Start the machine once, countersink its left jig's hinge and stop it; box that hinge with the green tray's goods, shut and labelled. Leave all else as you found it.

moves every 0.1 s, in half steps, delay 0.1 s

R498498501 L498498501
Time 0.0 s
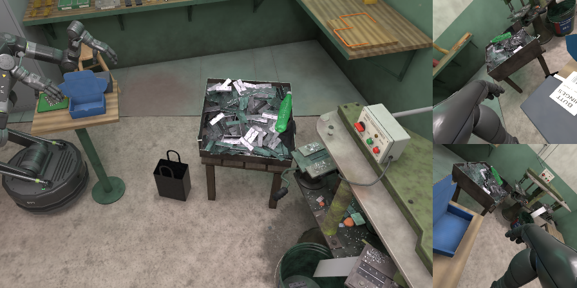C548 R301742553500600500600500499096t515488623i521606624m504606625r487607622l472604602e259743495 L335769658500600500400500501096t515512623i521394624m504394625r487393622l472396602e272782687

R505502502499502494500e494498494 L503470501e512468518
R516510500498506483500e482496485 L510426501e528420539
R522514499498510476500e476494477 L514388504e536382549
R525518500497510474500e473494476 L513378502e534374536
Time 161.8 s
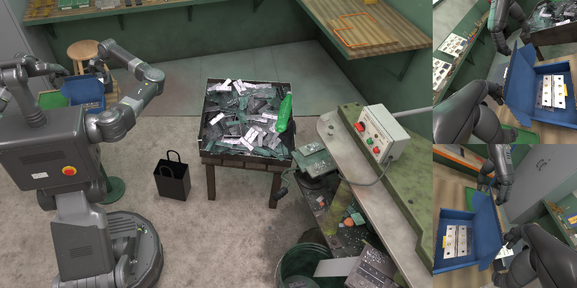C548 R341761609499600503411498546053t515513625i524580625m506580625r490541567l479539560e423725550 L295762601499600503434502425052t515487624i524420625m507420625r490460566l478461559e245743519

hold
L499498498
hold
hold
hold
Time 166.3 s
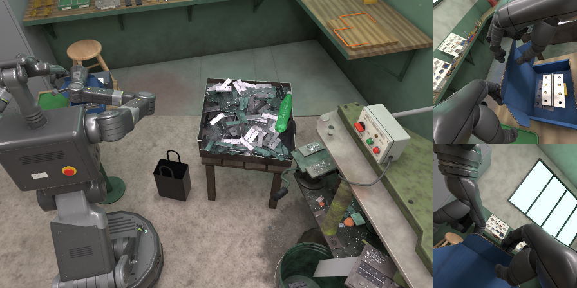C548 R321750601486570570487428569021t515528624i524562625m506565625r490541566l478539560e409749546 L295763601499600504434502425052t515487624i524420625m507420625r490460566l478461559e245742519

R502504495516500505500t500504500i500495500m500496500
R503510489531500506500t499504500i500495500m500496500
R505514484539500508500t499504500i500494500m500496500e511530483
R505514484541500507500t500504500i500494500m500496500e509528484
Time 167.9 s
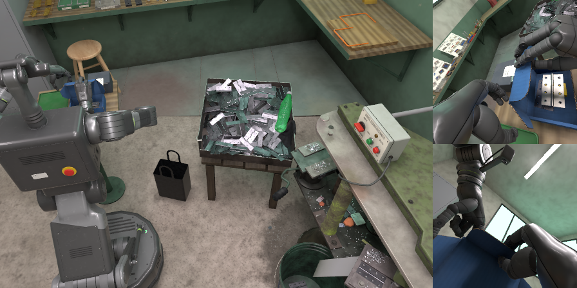C548 R322757598481516597497401516000t515542623i524554626m506555625r490541560l479539555e410762538 L295763601499600503434502425052t515487624i524420625m507420625r490460566l478461559e245742519

Rl500500498
R500508500r499501497l500501498
R501502502489500497500t500503499i499495498m500496498r500500499l500500499
R500492504474500494500t501500500i500499500m500499500r500500501l500500501e509486509
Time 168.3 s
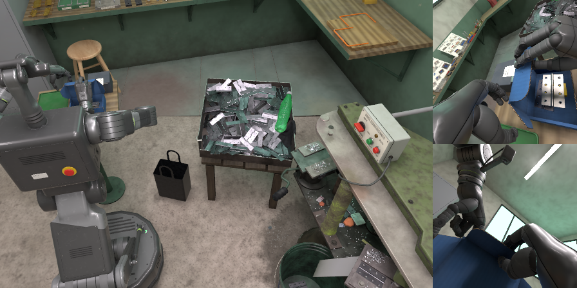C548 R322757598481517597497402517000t515542623i525555626m507555625r490541557l479540552e410762538 L295763601499600504434502425052t515487624i524420625m507420625r490460566l478461559e245742519

R499480507459500493500t500499500i500501500m500501500e510476515
R498474505456500490500t500498500i499501500m500501500
R498470505456500490500t500497500i499502499m500502499
R499470507456500490500t500497500i500503500m500503500
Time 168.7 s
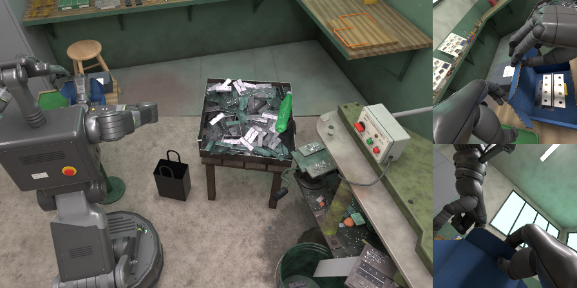C548 R321754599482544588492410543002t516540623i524556626m507557625r490541559l479540554e412758541 L295763601499600503434502425052t515487624i524420625m507420625r490460566l478461559e245742519

R499470510456500490500t500490501i500510500m500508500r500500502l500500502
R497474511456500490500t499484501i500514499m500513500l500500503e487458526
R496478509466500492500i499512499m500511500r500500502l500500503
R497486504482500496500t500492501r500500502l500500503
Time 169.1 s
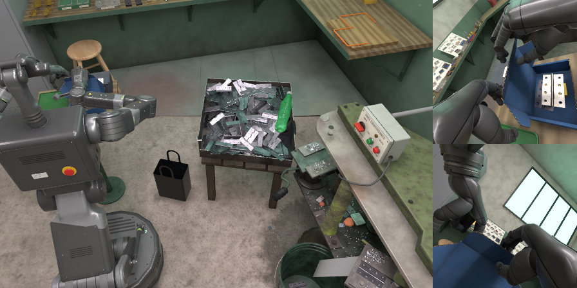C548 R321750601486569571487427567032t515524624i524571625m507570625r490541561l478539557e410751545 L295763601499600504434502425052t515487624i524420625m507420625r490460566l478461559e245742519

Rr500500502
Rt500498500r500500502
Rr500500502l501500501
Rt500505500i500498500m499497500r500500503l501500501
R502498499t500505500i500496500m499495500
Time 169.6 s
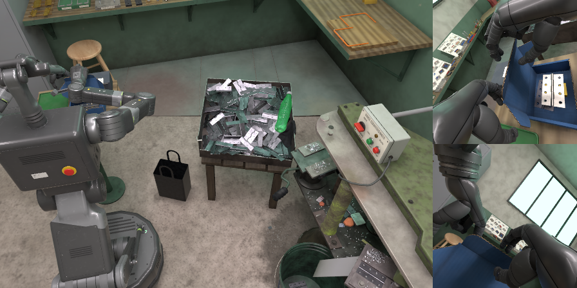C548 R321750601486569571487428568034t515523624i523572625m507571625r490540565l479539559e409750546 L295763601499600503434502425052t515487624i524420625m507420625r490460566l478461559e245742519

Rm500495500
Rt500504500i500496500m500495500
Rt500504500i500496500m500495500
Rt500504500i500496500m500495500
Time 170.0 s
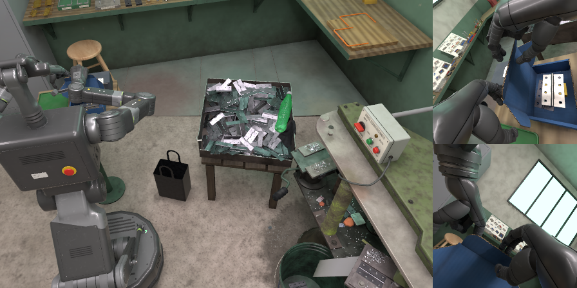C548 R321750601486569571487428568020t515529624i523566625m506563625r490540566l479539559e409750546 L295763601499600503434502425052t515487624i524420625m507420625r490460566l478461559e245742519

Rt500504500i500496500m500495500
Rt500504500i500496500m500495500
Rt500504500i500496500m500495500
Rt500504500i500496500m500495500
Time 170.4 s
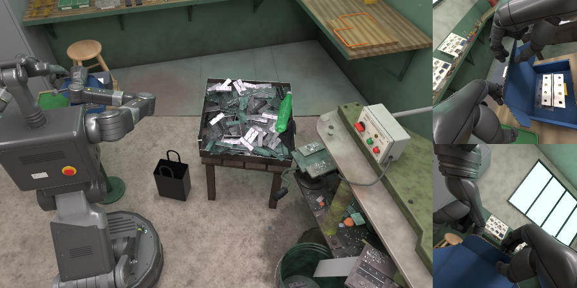C548 R321750601486569571487428568011t515534624i523562625m506557626r490540566l479539559e409750546 L295763601499600504434502425052t515487624i524420625m507420625r490460566l478461559e245742519

Rt500504500i500496500m500495500
Rt500504500i500496500m500495500
Rt500504500i500496500m500496500
Ri500495500m500499499
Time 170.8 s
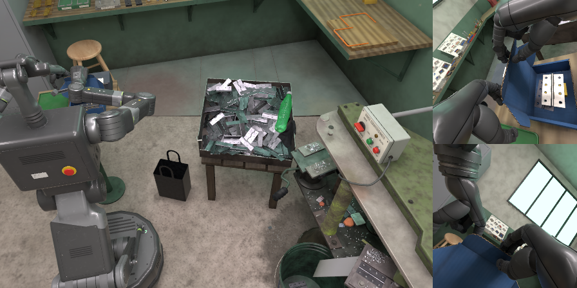C548 R321750601486569571487428568002t515537625i524557625m506553626r490540566l479539559e409750546 L295763601499600504434502425052t515487624i524420625m507420625r490460566l478461559e245742519

Rt500499500i500495500
Ri500495500m500499499
Rt501513496i499496498m499493497r500500499l500500499
Rt502525490i498492495m499488494r500500497l500500497
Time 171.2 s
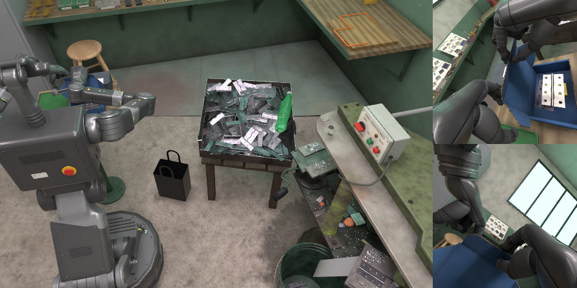C548 R321750601486569571487428568000t515538625i524552625m506552625r490540566l479539559e409750546 L295763601499600503434502425052t515487624i524420625m507420625r490460566l478461559e245742519

Rt504532484i497489493m499485492
Rt504530485i497488494r500500497l501500497
Rr500500497
Rt504528486m500484491l500501498
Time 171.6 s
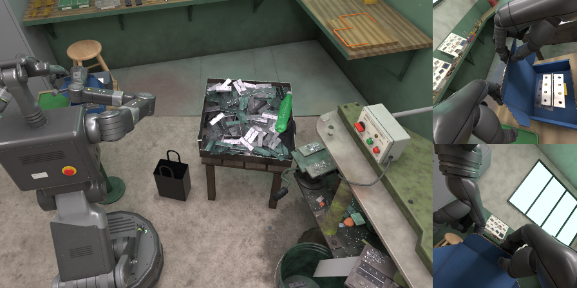C548 R321750601486569571487428568000t515541624i524552624m504552625r491540561l479540555e409750546 L295763601499600503434502425052t515487624i524420625m507420625r490460566l478461559e245742519

Rr499500497l500500498
hold
R502498495505500502500r500501497l500501498
R501502490514500504500
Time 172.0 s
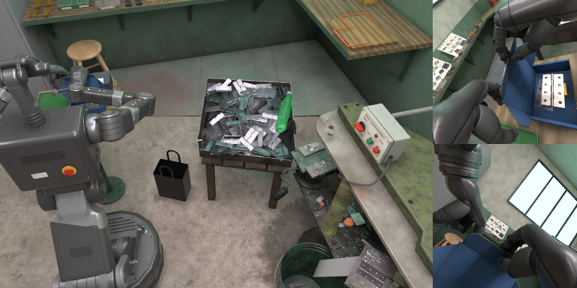C548 R321750601486569571487427567000t515541624i524552624m506552625r490540559l479540553e409750546 L295763601499600503434502425052t515487624i524420625m507420625r490460566l478461559e245742519

R504508486521502505500
R503510485524502507500r500501498l500501499
R504510486526502506500
R502512487529500507500
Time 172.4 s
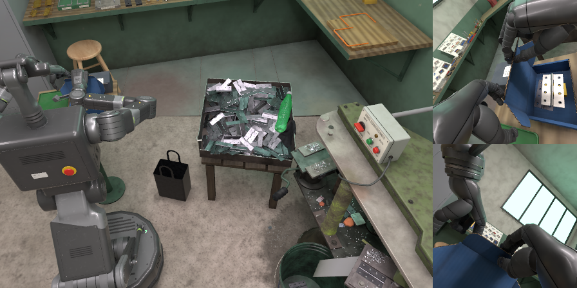C548 R321751599484557581490418556000t515541624i524552624m506552625r490542556l478542551e411755543 L295763601499600504434502425052t515487624i524420625m507420625r490460566l478461559e245742518

R503514489531500506500r499501499l500500499e507520487
R503516489531500506500e505518488
R502514492525500504500
R502510495
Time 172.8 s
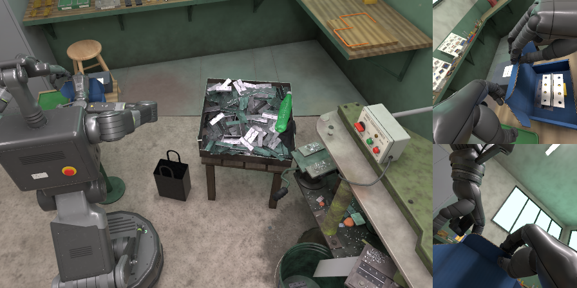C548 R322753597483539591493408538000t515541624i524552624m506552626r490543555l478542551e411758540 L295763601499600503434502425052t515487624i524420625m507420625r490460566l478461559e245742519

hold
hold
R500510500507500501500
R500516500515500503500
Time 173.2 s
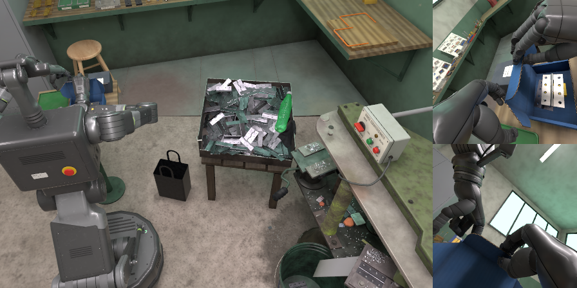C548 R322753597483535592494406535000t515541624i524552624m506552626r490543555l478542551e411759540 L295763601499600504434502425052t515487624i524420625m507420625r490460566l478461559e245742519

R500522500521500505500
R500522500521500505500
R500520500518500504500
R499520503514500504500
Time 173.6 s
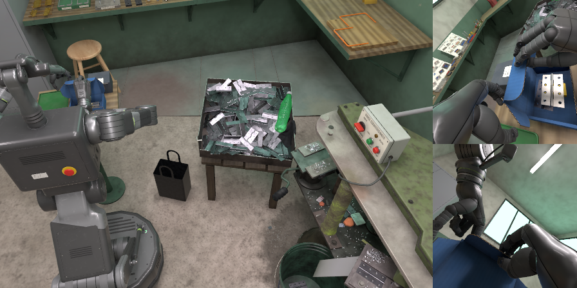C548 R322756597482521596496402521000t515541624i524552624m506552625r490543555l478542551e410762538 L295763601499600504434502425052t515487624i524420625m507420625r490460566l478461559e245742519

R499520503511500503500
R499520503510500501500
hold
hold
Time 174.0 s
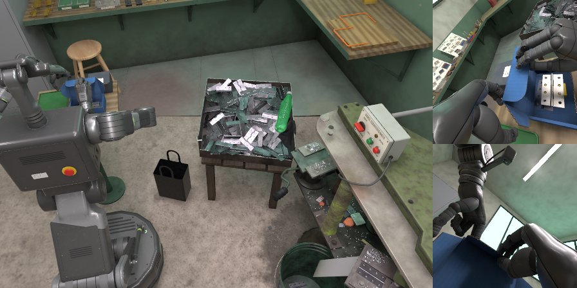C548 R322758598481513597498401513000t515541624i524552624m506552626r490543555l478542551e409763538 L295763601499600504434502425052t515487624i524420625m507420625r490460566l478461559e245742519

hold
R501512497t501515494i498494497m500491495
R500516496t500499500i500499500m500499500
R502518495i500501500m500501500
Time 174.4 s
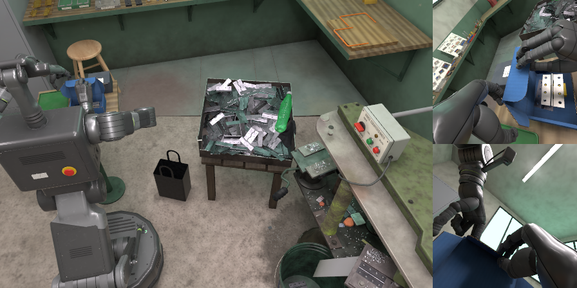C548 R322759598482513597498401513000t515540624i524554625m507554626r490543555l478542551e409764537 L295763601499600503434502425052t515487624i524420625m507420625r490460566l478461559e245742519

R502516495t500499500i500501500m499500500
R500514496t500499500i500501499m499500499
R499514498t500498500i500500499m499500499e496500502
R500514500t500492500i500506500m500506498r500499504l500499503
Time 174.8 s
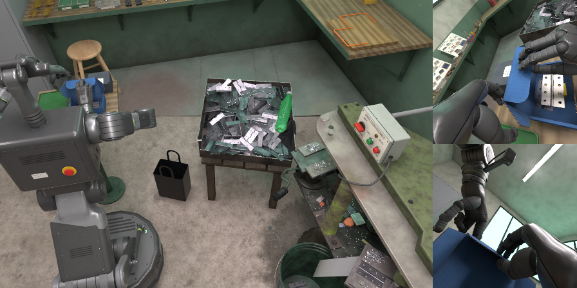C548 R322761597481513597498401513007t515537624i524558625m506559627r490543555l478542551e409764537 L295763601499600504434502425052t515487624i524420625m507420625r490460566l478461559e245742519

R501512502t500491500i500508500m500506498
Rt500495500i499507500m501505498r500498507l501498506
Rt500499500i499504499r500499504l500500503
Rm501499499l500500503
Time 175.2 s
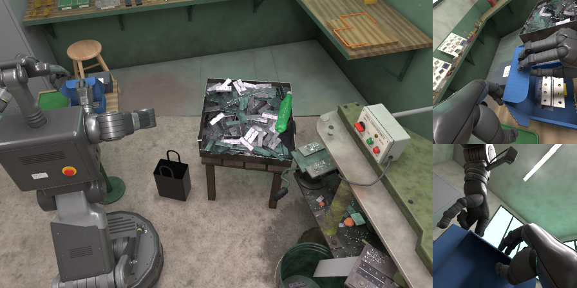C548 R322763597481514597497401514022t515530624i524567625m506567625r490540562l478540556e408765537 L295763601499600504434502425052t515487624i524420625m507420625r490460566l478461559e245743519

Ri499500500m500497499r500500502
Ri500499501l501500502
Ri500498501m500496499r500500502
Ri500497500m500495499r500500502
R502490492496500500500t500492500i500507500m500504499l500499501
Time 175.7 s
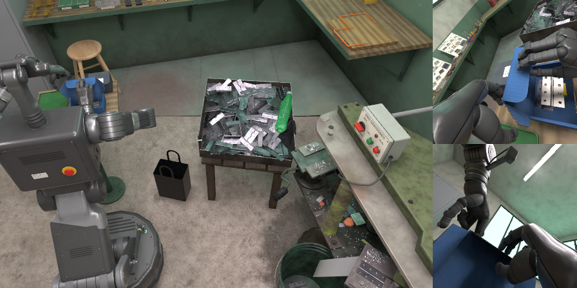C548 R322763597481514597497401514022t515530624i523567626m507567625r490540565l478540558e408765537 L295763601499600504434502425052t515487624i524420625m507420625r490460566l478461559e245743519

R506470481487500498500t500486500i500515499m499512499
R510452472479500495500t500485500i500518499m499517499
R515444469474498494500i500507500m499513500
R524446473465490490500m500504501e548464512
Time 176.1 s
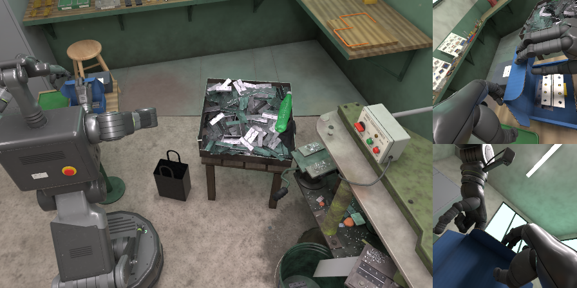C548 R323758594482524595496403524051t515516624i523583625m506581624r490540566l478539559e413763537 L295763601499600503434502425052t515487624i524420625m507420625r490460566l478461559e245743519

R535450485456482486500i500497500m500498501e569442517
R545454495446476482500i500498500e583422518
R548458501444474481500e583412514
R544462505443472479500e577402512
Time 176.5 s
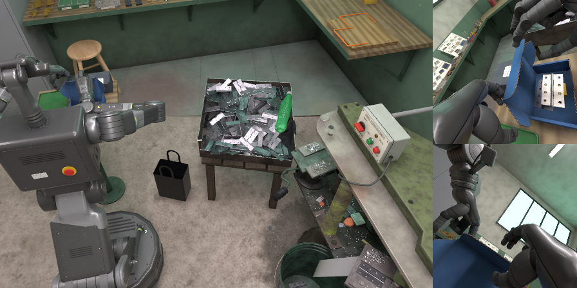C548 R329750591475554581482416551052t515513624i523580625m506581625r490540566l478539559e427750540 L295763601499600503434502425052t515487624i524420625m507420625r490460566l478461559e245742519

R537470514445470475500e568396508
R530478522451466472500e557396505
R525486532457462467500e543398504
R518494540463458466500
